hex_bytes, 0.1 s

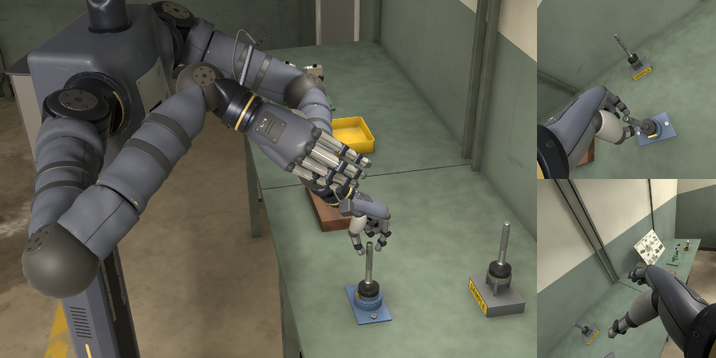R 78 516 908, 72 60 35, 46 -3 -89, 96, tips 15 -12 123, 21 106 124, 4 106 125, -13 107 122, -28 104 102. L 160 872 1132, 0 100 -1, -96 0 -29, 10, tips 15 -29 124, 15 -65 126, 6 -43 74, -10 -40 66, -21 -39 59. Base. Camera 1023, -3 53 85, 100 5 0

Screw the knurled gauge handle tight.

8008008008008008000008008008008008008008008008008008008008008008008008008008027FD77FE51800800800800800800800800800800800800800800800800800800
